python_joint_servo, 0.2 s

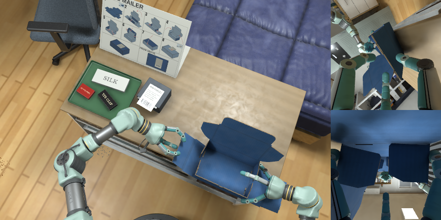R joints 45 40 -36 74 -93 98 12, 534 -175 804, -3 92 -40, -87 17 46, 142, tips 0 -100 135, 82 49 138, -64 37 148. L joints 54 48 -52 89 144 -76 -45, 525 136 855, 2 -90 -43, -2 43 -90, 51, tips 0 34 147, 29 -17 147, -29 -17 147. Torso joints 247. Base. Camera 260 64 2052, 30 15 -94, 43 -90 0
right.servo_j([0.779, 0.697, -0.624, 1.283, -1.628, 1.713, 0.211])
right.gripper.move(0.142)
right.move_thumb(0.000, -0.100, 0.135)
right.move_index(0.082, 0.049, 0.138)
right.move_middle(-0.064, 0.037, 0.148)
left.servo_j([0.943, 0.830, -0.913, 1.551, 2.516, -1.331, -0.779])
left.gripper.move(0.051)
left.move_thumb(0.000, 0.034, 0.147)
left.move_index(0.029, -0.017, 0.147)
left.move_middle(-0.029, -0.017, 0.147)
torso.move(0.247)
base.move(0.000, 0.000, 0.000)

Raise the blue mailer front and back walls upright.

right.servo_j([0.779, 0.698, -0.624, 1.285, -1.628, 1.713, 0.210])
right.move_thumb(0.000, -0.093, 0.139)
right.move_index(0.074, 0.043, 0.143)
right.move_middle(-0.057, 0.033, 0.149)
left.servo_j([0.936, 0.827, -0.910, 1.547, 2.515, -1.328, -0.791])
left.gripper.move(0.052)
